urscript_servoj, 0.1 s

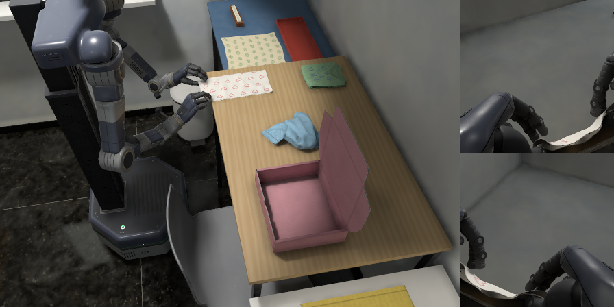R joints -81 -21 21 75 -138 -69 155, 397 -13 870, 89 42 -18, 21 -1 98, 2, tips 16 37 125, 24 53 126, 6 54 126, -10 40 66, -21 39 60. L joints -67 -29 22 78 30 67 -9, 399 96 869, 89 -42 -19, -21 0 -98, 9, tips 16 -34 124, 24 -58 125, 6 -57 125, -10 -40 66, -22 -39 59. Torso joints 602. Base. Camera 296 -1223 1996, 10 62 -78, 98 -17 -1
servoj([-1.4195, -0.3589, 0.3708, 1.3076, -2.4063, -1.1995, 2.7127]) # right
rq_move(250) # right
set_thumb([0.016, 0.037, 0.125]) # right
set_index([0.024, 0.053, 0.126]) # right
set_middle([0.006, 0.054, 0.126]) # right
set_ring([-0.010, 0.040, 0.066]) # right
set_little([-0.021, 0.039, 0.060]) # right
servoj([-1.1696, -0.5093, 0.3799, 1.3588, 0.5274, 1.1659, -0.1561]) # left
rq_move(232) # left
set_thumb([0.016, -0.034, 0.124]) # left
set_index([0.024, -0.058, 0.125]) # left
set_middle([0.006, -0.057, 0.125]) # left
set_ring([-0.010, -0.040, 0.066]) # left
set_little([-0.022, -0.039, 0.059]) # left
set_torso([0.602])
set_base([0.000, 0.000, 0.0000])

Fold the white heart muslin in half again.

servoj([-1.4192, -0.3580, 0.3663, 1.3047, -2.4048, -1.2035, 2.7107]) # right
rq_move(255) # right
set_thumb([0.015, 0.042, 0.125]) # right
set_index([0.024, 0.047, 0.125]) # right
set_middle([0.006, 0.049, 0.126]) # right
set_ring([-0.010, 0.040, 0.067]) # right
servoj([-1.1678, -0.5080, 0.3747, 1.3535, 0.5273, 1.1716, -0.1570]) # left
rq_move(254) # left
set_thumb([0.015, -0.038, 0.124]) # left
set_index([0.024, -0.053, 0.125]) # left
set_middle([0.006, -0.052, 0.125]) # left
set_little([-0.021, -0.039, 0.060]) # left
set_base([0.000, 0.000, 0.0001])
